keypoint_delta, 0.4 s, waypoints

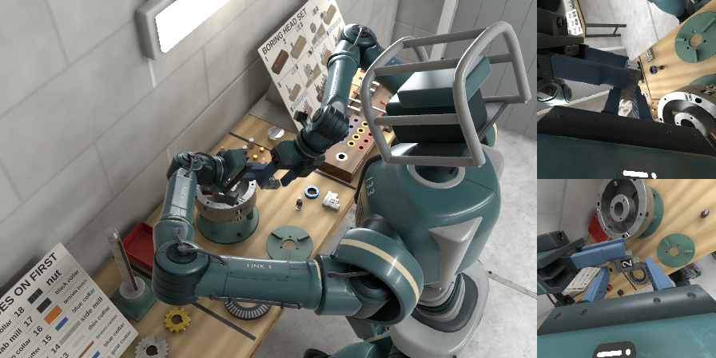R 8 961 825, -55 83 -1, 76 51 41, 62. L -19 964 853, 76 50 41, -55 84 1, 20. Base. Camera 1219, 0 76 65, 100 0 0

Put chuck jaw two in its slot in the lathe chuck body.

R523487524538535500547508488 L500499500511484499489517500 B500500500
